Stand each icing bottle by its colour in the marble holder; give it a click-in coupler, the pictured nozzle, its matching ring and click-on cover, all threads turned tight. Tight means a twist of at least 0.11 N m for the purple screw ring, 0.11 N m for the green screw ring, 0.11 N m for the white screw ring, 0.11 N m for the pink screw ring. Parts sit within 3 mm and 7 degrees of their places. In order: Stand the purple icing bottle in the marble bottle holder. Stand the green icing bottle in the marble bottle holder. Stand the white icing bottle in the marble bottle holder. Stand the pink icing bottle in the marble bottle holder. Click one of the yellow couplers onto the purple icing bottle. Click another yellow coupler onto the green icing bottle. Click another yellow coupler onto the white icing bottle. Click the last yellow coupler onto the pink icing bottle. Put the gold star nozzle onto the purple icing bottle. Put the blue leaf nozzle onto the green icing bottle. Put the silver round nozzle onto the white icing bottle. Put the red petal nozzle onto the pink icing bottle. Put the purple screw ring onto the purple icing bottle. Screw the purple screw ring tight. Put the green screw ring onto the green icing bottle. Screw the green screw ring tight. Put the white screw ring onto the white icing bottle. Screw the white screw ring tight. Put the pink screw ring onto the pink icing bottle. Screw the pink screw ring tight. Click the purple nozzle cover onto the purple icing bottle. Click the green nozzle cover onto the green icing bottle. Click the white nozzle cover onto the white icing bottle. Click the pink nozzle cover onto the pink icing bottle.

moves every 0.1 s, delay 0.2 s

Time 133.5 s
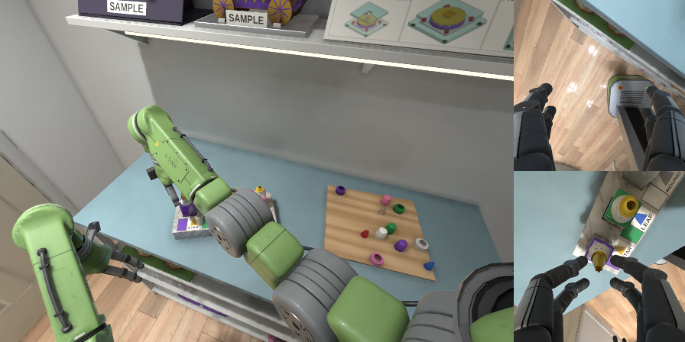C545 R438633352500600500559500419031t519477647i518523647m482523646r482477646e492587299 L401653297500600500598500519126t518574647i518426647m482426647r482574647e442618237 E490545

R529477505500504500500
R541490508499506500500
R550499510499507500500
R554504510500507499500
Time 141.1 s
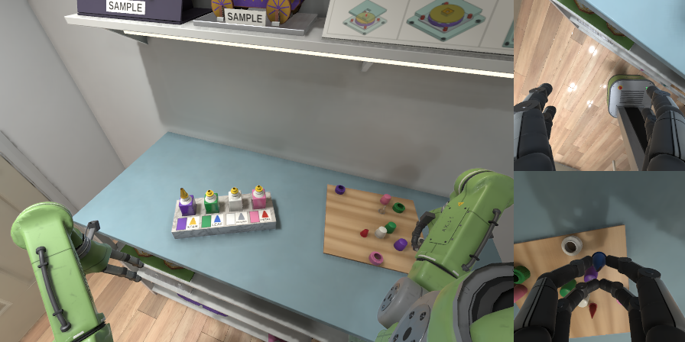C545 R617651324501600500464500407014t519485646i518515646m482506644r482493644e567610269 L401652298500600500598500519126t518574647i518426647m482426647r482574647e441617238 E490545

R461489534501488500500
R460489532501488500500
R458489530501487500500
R456490528500487501500
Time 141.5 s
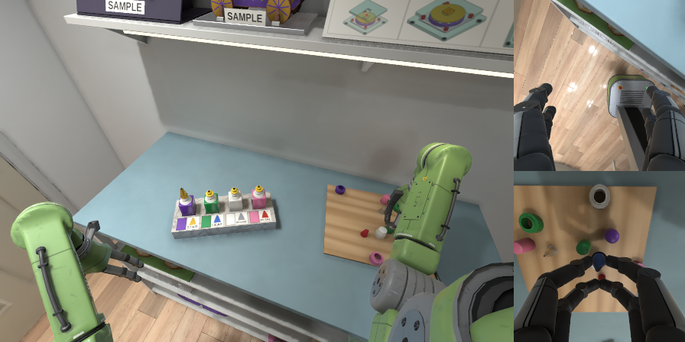C545 R601646339500600499481499402014t519485646i518515646m482506644r482493644e564606276 L401652297500600500598500519126t518574647i518426647m482426647r482574647e441617238 E490545

R455489526500487501500
R454489524501487501500
R453489521501487500500
R451489518501487500500
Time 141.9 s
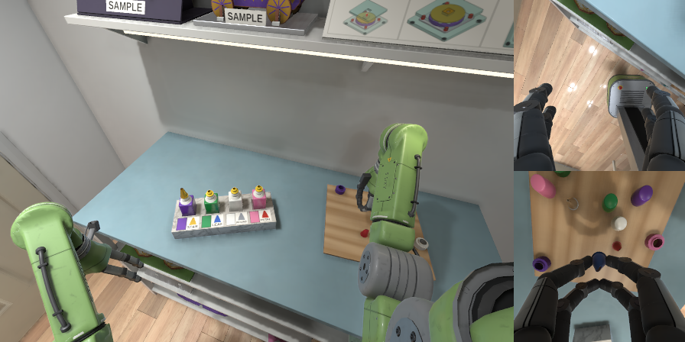C545 R585643351500600499498499400014t519485646i518515646m482506644r482493644e559602283 L401652297500600500598500519126t518574647i518426647m482426647r482574647e442617238 E490545

R450488516501487501500
R449489513500487501500
R449489510500487501500
R449489508501486501500
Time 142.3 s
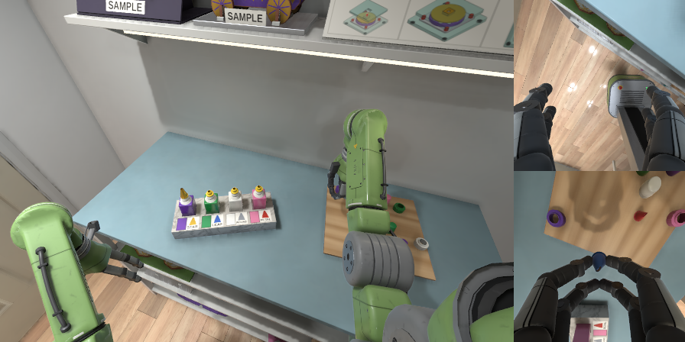C545 R561638360501600500520500402014t519485646i518515646m482506644r482493644e552599288 L401652297500600500598500519126t518574647i518426647m482426647r482574647e442617238 E490545

R449489506501486500500
R448489503500487500500
R447489501500487501500
R448490499500487501500
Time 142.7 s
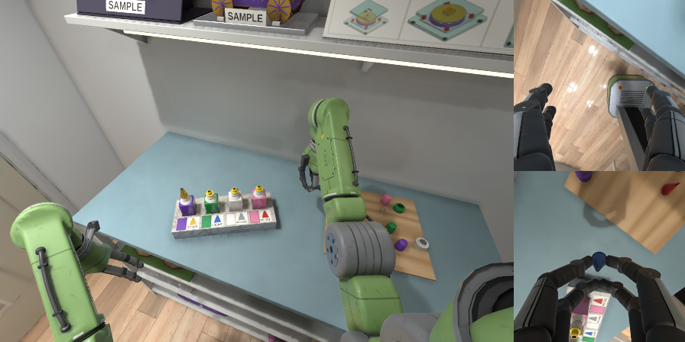C545 R542634364500600500537500407014t519485646i518515646m482506644r482493644e543595291 L401652297500600500598500519126t518574647i518426647m482426647r482574647e442617237 E490545

R449490498500487501500
R448490496500487501500
R448493495501487501500
R447495493501487500500
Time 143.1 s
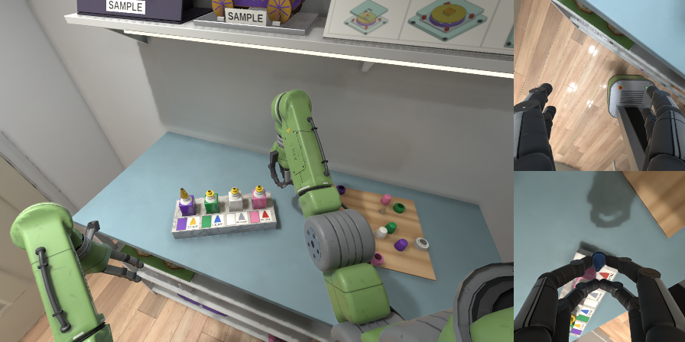C545 R516629364501600499556499417014t519485646i518515646m482506644r482493644e534591293 L401652297500600500598500519126t518574647i518426647m482426647r482574647e442617237 E490545

R448497492500487500500
R448498491500487501500
R449498490500488501500
R450497488500488501500
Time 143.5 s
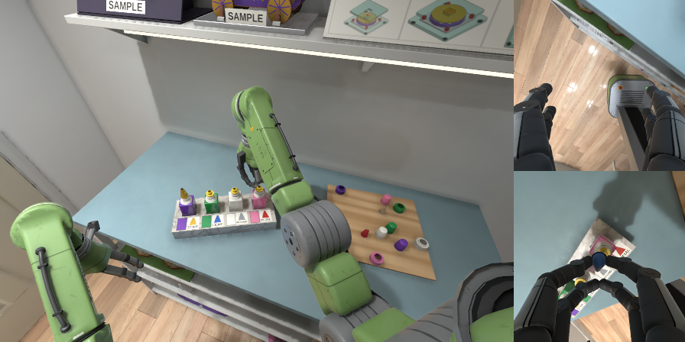C545 R493627361501600500571499430014t519485646i518515646m482506644r482493644e523588295 L401652297500600500598500519126t518574647i518426647m482426647r482574647e442617237 E490545

R451497488501489501500
R456500489501490501500
R464504490500492501500
R475507493500494501500
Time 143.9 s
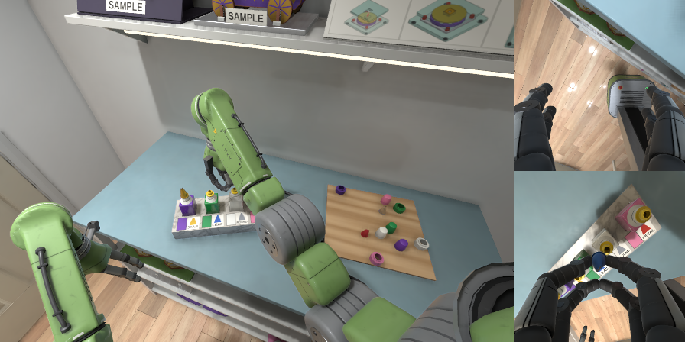C545 R471626357501600500583499444014t519485646i518515646m482506644r482493644e512586296 L401652297500600500598500519126t518574647i518426647m482426647r482574647e442617237 E490545

R485509495
R493508497501498501500
hold
hold
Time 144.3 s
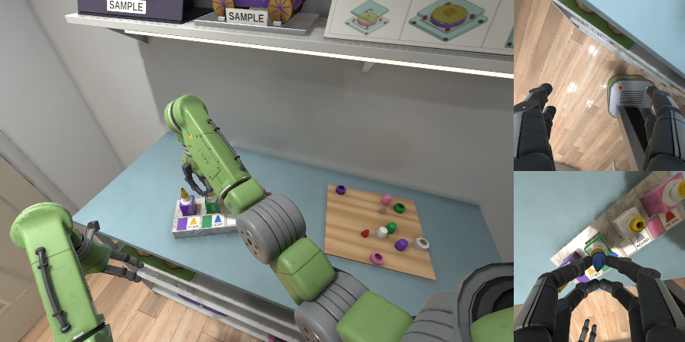C545 R459629354501600500588499452014t519485646i518515646m482506644r482493644e506587296 L401652297500600500598500519126t518574647i518426647m482426647r482574647e442617237 E490545

hold
hold
hold
hold
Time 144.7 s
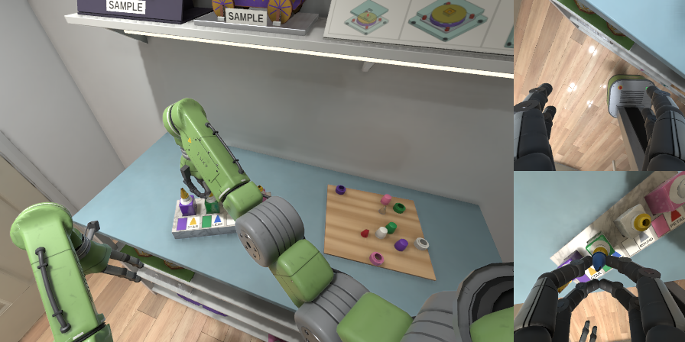C545 R458631353500600500588500453014t519485646i518515646m482506644r482493644e505589296 L401652297500600500598500519126t518574647i518426647m482426647r482574647e442617237 E490545

R503499499t500510496i500488496
hold
hold
hold
R502504499
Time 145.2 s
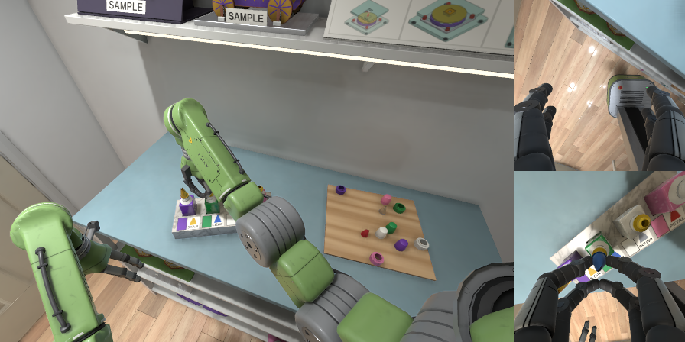C545 R458631353500600500588500453014t519486646i518515646m482506644r482493644e505589295 L401652297500600500598500519126t518574647i518426647m482426647r482574647e442617237 E490545

R502508498
R502510498
R501510499
R501506499
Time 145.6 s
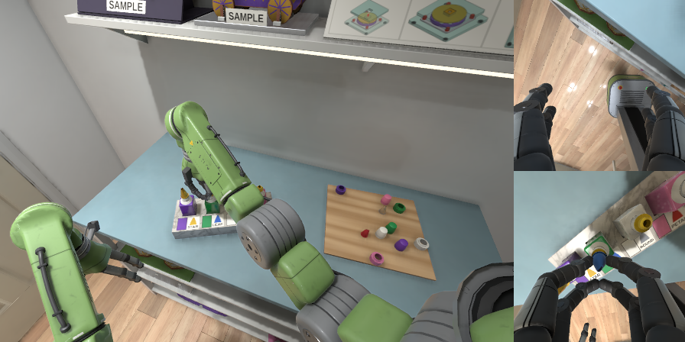C545 R459633353500600500588500453014t519486646i518516646m482506644r482493644e506590295 L401652297500600500598500519126t518574647i518426647m482426647r482574647e442617237 E490545

hold
R502500499
hold
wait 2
Rt500505498i500493498m500497499r500503499
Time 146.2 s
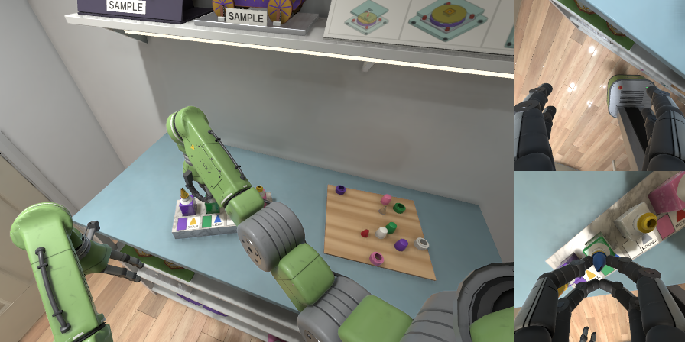C545 R459635353500600500588500453014t519486646i518516646m482506644r482493644e506592295 L401652297500600500598500519126t518574647i518426647m482426647r482574647e442617237 E490545

Rt500499500i500499500m500499500r500501500
Ri500501500m500501500r500499500
Rt500499500i500502500m500502500r500498500
Rt500498500i500502500m500502500r500498500
Rt500497500i500503500m500503500r500497500
Rt500492500i500507500m500512501r500489501
Rt500494500i500505500m500513502r500488502
Rm500512502r500489502
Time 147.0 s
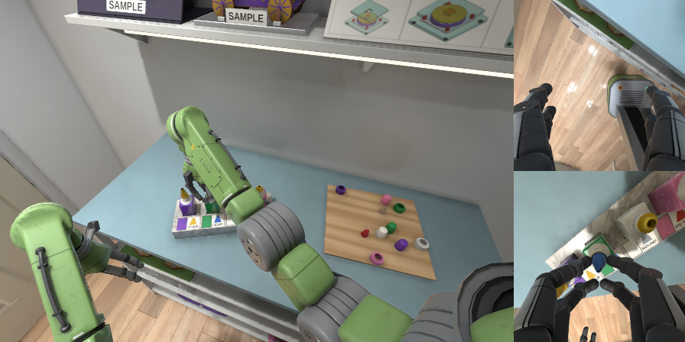C545 R459635353500600500588500453020t519483646i518518647m482508644r482491644e506592295 L401652297500600500598500519126t518574647i518426647m482426647r482574647e442617237 E490545

hold
R501494499m500504501r500496501
R501484499
R502473500
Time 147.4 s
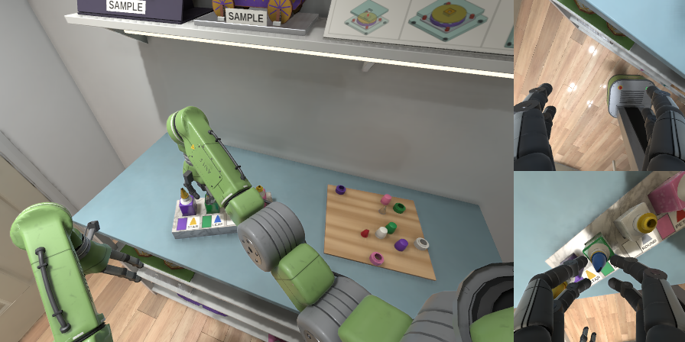C545 R459635353500600500588500453030t519477646i518523647m482521646r482479646e506592295 L401652297500600500598500519126t518574647i518426647m482426647r482574647e442617237 E490545

R505465501500501500500
R514467506500503500500
R526477513500505500500
R536491518499506500500
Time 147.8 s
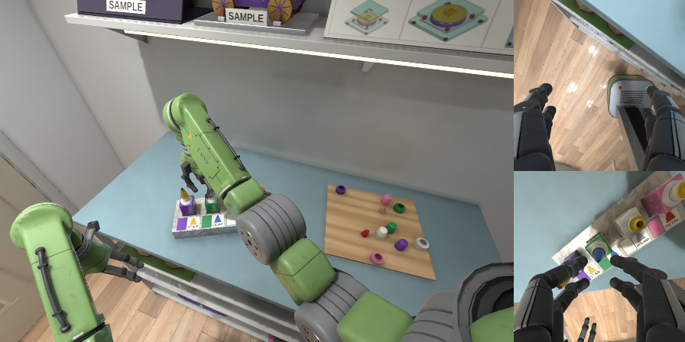C545 R459625354500600500588500452030t519477646i518523647m482523647r482477647e506585296 L401652297500600500598500519126t518574647i518426647m482426647r482574647e442617237 E490545

R544504520499507500500
R548511519500508500500
R550511516500509500500
R551508513500510500500
